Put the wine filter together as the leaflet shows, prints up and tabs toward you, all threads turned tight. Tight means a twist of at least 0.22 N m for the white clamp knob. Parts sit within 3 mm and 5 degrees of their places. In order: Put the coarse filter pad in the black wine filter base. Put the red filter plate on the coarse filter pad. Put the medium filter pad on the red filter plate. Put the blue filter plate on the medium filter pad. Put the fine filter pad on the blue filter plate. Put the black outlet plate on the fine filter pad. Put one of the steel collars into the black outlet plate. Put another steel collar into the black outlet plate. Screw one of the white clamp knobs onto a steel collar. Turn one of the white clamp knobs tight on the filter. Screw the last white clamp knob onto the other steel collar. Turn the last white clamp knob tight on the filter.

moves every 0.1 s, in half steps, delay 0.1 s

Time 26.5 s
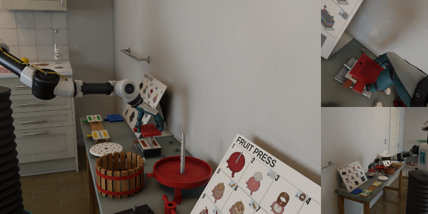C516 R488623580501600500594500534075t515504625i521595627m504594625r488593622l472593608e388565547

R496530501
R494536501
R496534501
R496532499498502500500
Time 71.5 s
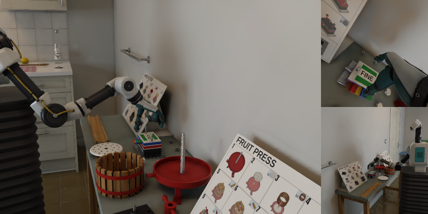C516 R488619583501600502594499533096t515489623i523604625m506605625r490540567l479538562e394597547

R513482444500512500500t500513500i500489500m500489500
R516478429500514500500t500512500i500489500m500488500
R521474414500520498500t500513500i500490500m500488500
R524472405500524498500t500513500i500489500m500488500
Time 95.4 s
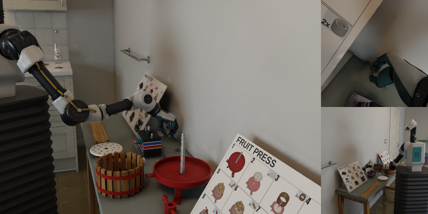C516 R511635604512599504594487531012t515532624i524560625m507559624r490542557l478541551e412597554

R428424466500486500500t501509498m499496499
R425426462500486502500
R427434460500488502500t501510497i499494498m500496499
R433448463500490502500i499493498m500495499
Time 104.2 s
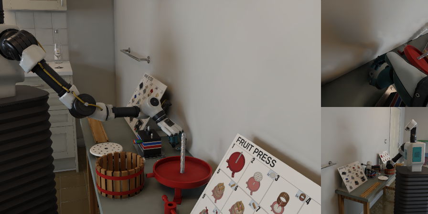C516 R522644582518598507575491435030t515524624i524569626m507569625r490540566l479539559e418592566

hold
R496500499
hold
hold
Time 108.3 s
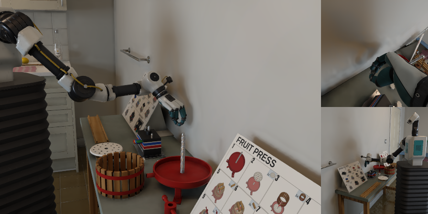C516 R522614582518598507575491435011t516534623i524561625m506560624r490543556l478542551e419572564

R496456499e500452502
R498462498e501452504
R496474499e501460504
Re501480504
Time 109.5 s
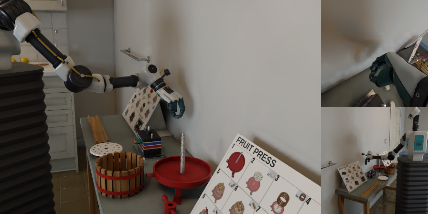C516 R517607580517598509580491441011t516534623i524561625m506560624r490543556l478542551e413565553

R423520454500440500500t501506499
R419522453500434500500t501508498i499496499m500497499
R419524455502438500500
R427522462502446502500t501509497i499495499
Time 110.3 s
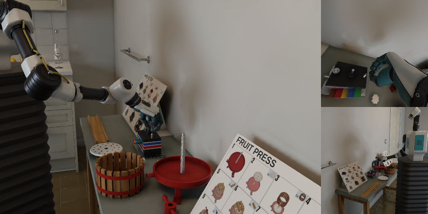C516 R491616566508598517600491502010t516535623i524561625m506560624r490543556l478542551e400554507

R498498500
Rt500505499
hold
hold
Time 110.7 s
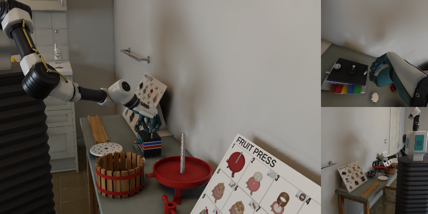C516 R491617565508598517600491504011t516534624i524561625m506560625r490543556l478542551e400553507

hold
R501498504
hold
R500498502
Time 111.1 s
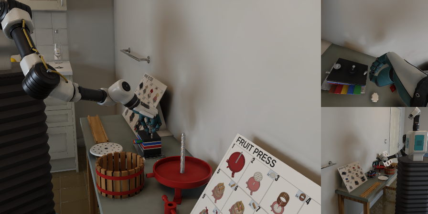C516 R491617565508598517600491503011t516534624i524561625m506560625r490543556l478542551e400554507

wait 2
R498496502
R500498510
R503502526
R502506532
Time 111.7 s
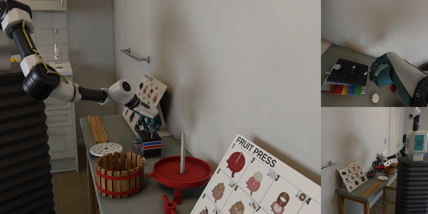C516 R492617567508598518600491503011t516534624i524561625m506560625r490543556l478542551e400556510

R500504522
R500504508
R500502502
R500504500
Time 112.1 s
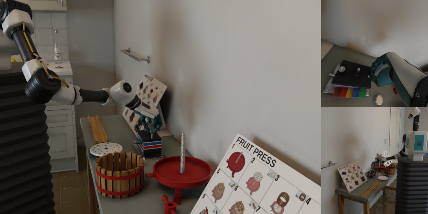C516 R492619570508598517600491503011t516534624i524561625m506560625r490543556l478542551e399560513

R498504500
R498504502
R498506502
hold
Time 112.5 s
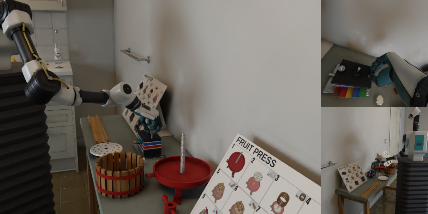C516 R492620570508598517600491504011t516534624i524561625m506560625r490543556l478542551e398560514

R498502500
hold
hold
hold
R498506502
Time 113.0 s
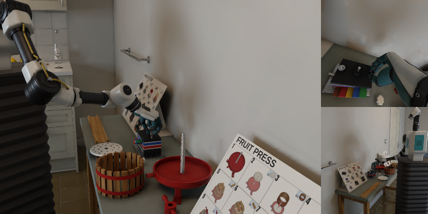C516 R492621570508598517600491503011t516534624i524561625m506560625r490543556l478542551e398561514

R498514502
R498516502
R500512502
hold
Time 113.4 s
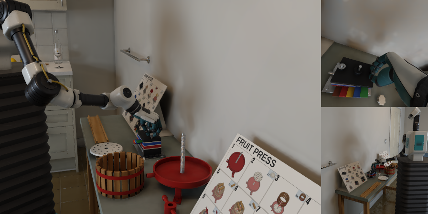C516 R492624570508598518600491503011t516534624i524561625m506560625r490543556l478542551e397563517

hold
hold
Rt500504499i499497499
R498498502t500502500i500499500m500499500
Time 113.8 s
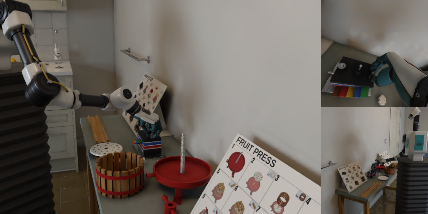C516 R492625570508598517600491503011t516534624i524561625m506560625r490543556l478542551e397563517

Rt500499500i500501500m500501500
Rt500497500i500503500m500504500
Rt500495500i500505500m500506500
Rt500482500i500517500m500518500r500499502l501498502
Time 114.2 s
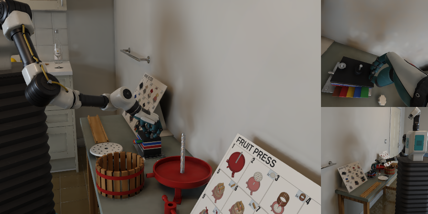C516 R492625570508598517600491503015t516532624i524563625m506562625r490543556l478542551e397563517

Rt499484500i500515500m500515500r500498506l500499503
Rm500511500r500499504l501498506
Rr500499503l500499504
Rr500500502
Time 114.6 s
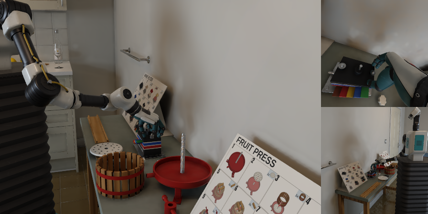C516 R492625570508598517600491503047t515516624i524578625m506578625r490541561l479540555e397563517

R498494500l500500502
R500482498r500500502
R503472493r500500502
R509476476498494500500r500500502l500500502
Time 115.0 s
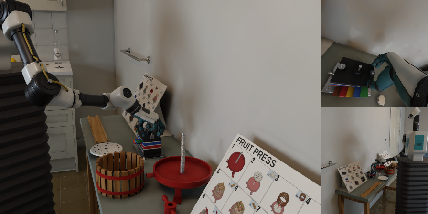C516 R492623570508598517600491503048t515515624i524578625m506578625r490541563l478540558e397563516

R518494458496486503500r500500502
R525516440491472504500
R529532433485460505500r500499501l501500500
R528538435482456504500r500499501
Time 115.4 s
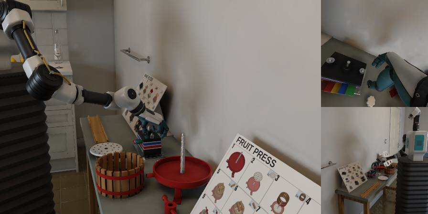C516 R496624560504599514598494517048t515515624i524578625m506578625r490541565l478539560e402556511

R525534442484458501500
R520532449486462501500
R517532454488466500500
R513532463490474500500
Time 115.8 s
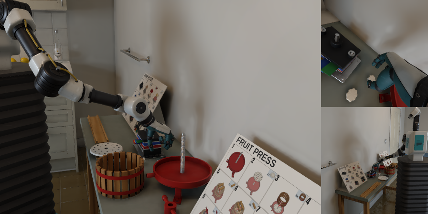C516 R502633547500600503588499547048t515515624i524578625m506578625r490540566l479539559e409553514

R507528476494484499500
R502520489496492499500
hold
hold
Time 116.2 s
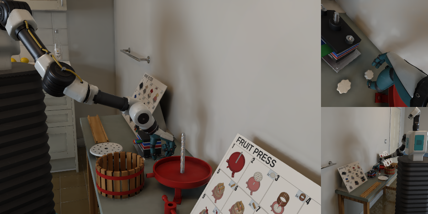C516 R503638543500600500585500553048t515515624i524578625m506578625r490540566l479539559e411554518

R496496501
hold
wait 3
R496494503
hold
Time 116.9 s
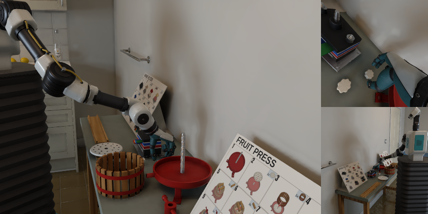C516 R503638543500600500585500553048t515515624i524578625m506578625r490540566l479539559e411554519

hold
hold
R496504501
R496512501
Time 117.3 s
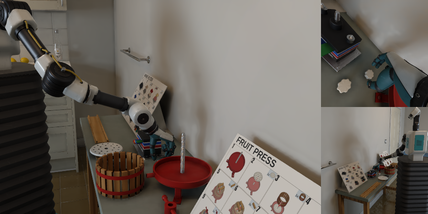C516 R503638543500600500585500553048t515515624i524578625m506578625r490540566l479539559e411554518

R496518503
R497518505
R496518503
R496512503
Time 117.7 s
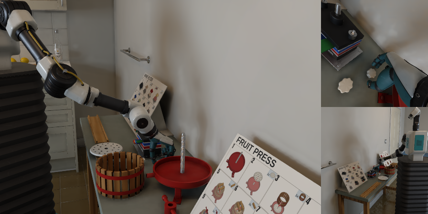C516 R503642543500600500585500553048t515515624i524578625m506578625r490540566l479539559e411556522

R496506503
hold
hold
hold
Rt500512500i500488500m501489500
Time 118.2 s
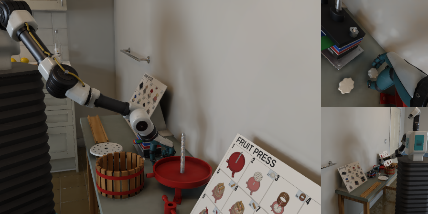C516 R503644543500600500585500553048t515515624i524578625m506578625r490540566l479539559e412557524

hold
Rt500511500i500488500m500489500
Rt500501500i500499500m500499500
Rt501507498i499497499m500498499r500501498l500500499
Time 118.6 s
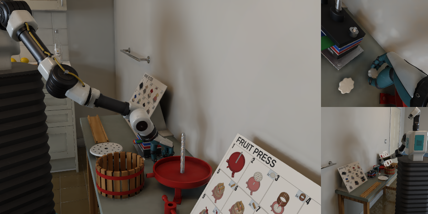C516 R503644543500600500585500553029t515524625i524567626m506568625r490540566l479539559e412557524

Rt501514496i499495498m500495498r500500497l500500497
Rt501516496i499493498m499494498
Ri499491498m499492498r500500497
Rr500500497l501501498
Rt501515497l501501498
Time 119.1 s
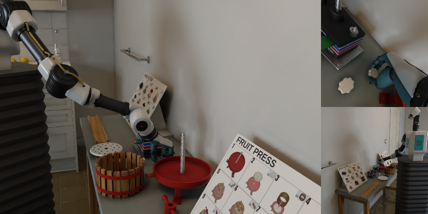C516 R503644543500600500585500553027t515527624i524568625m506569625r490540563l479540557e412557524

Rt501515496m500492497r500500497l501501498
R496492501l500500498
R496482501
R496470503500498500500r500501497l500500498
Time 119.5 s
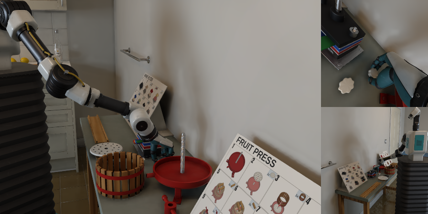C516 R503643543500600500585500553026t515526624i524567625m506568625r490540559l479540554e412557523

R493456516500494500500
R489446527500486500500
R484438544500470500500r499501499l500501499
R481432559500456500500
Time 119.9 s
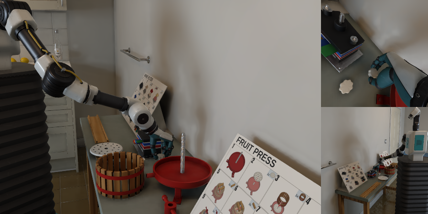C516 R502637545500600500582500557026t515526624i524567625m506568625r491541557l479541552e411554518

R477428570500446502500
R478430572500444502500r500502499
R479436568502450502500
R481446559502460500500
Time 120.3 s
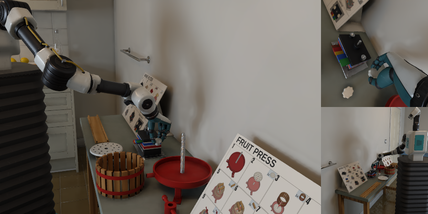C516 R498624558500600499558501581026t515526624i524567625m506568625r490542556l478542551e414547513

R485460546500472500500
R488476533500482502500
R492488520
R496494509
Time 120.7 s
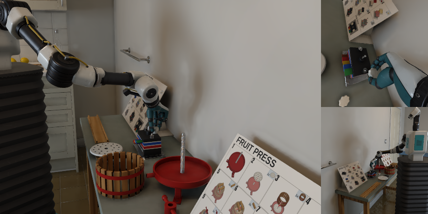C516 R495616567500600500539500592026t515526624i524567625m506568625r490543556l478542551e417545514

hold
hold
hold
R487500509500492500500
R478504515500486498500
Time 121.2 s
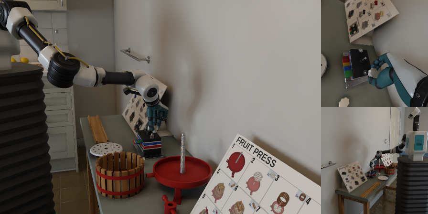C516 R495615568500600500538500592026t515526624i524567625m506568625r490543556l478542551e417545515

R480504514
R489504506500496500500
R496504503
R498504500
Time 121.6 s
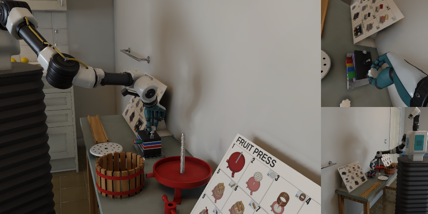C516 R492617570500600500532500595026t515526624i524567625m506568625r490543556l478542551e416546515

R498504500
R498504500
R498504502
R498504502t500515496
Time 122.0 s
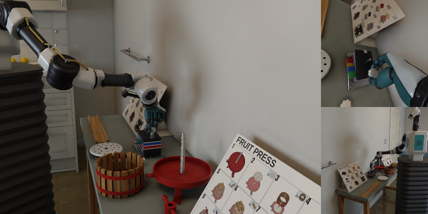C516 R492618570500600500532500595026t515526624i524567625m506568625r490543556l478542551e416547516

hold
hold
R498500500500516500500
R498500500500532500500
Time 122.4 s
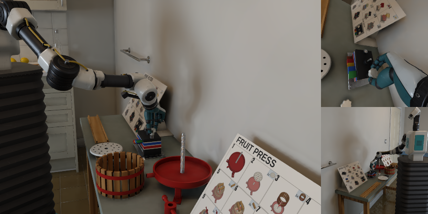C516 R492619570500600500532500595026t515526624i523566625m506567625r490543556l478542551e416548517

R498500500498550500500
R500500500498560500500
R500500500500568498500
R500500500500570498500
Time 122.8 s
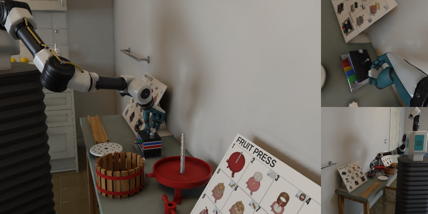C516 R492619570499600500559501581026t514526624i524566625m506568625r490543556l478542551e412549513

R498498500500570498500
R500500500500574500500
R500500500500584500500
R500500500498594500500
